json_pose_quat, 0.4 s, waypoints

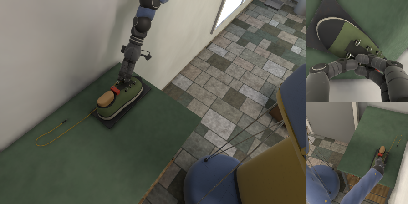R 707 -340 97, 29 52 -80, -3 84 54, 0, tips 0 -9 158, 15 6 160, -15 4 159. Base. Camera 585 218 792, -2 -54 -84, -100 -4 5
{"arm": {"position": [0.707, -0.340, 0.097], "rotation": [0.144, 0.029, 0.949, 0.279], "gripper": 0.000, "thumb": [0.000, -0.009, 0.158], "index": [0.015, 0.006, 0.160], "middle": [-0.015, 0.004, 0.159]}, "base": [0.000, 0.000, 0.000]}

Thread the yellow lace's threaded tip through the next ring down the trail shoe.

{"arm": {"position": [0.707, -0.340, 0.099], "rotation": [0.124, 0.052, 0.962, 0.239], "thumb": [0.000, -0.002, 0.154], "index": [0.015, -0.001, 0.156], "middle": [-0.015, 0.002, 0.157]}}
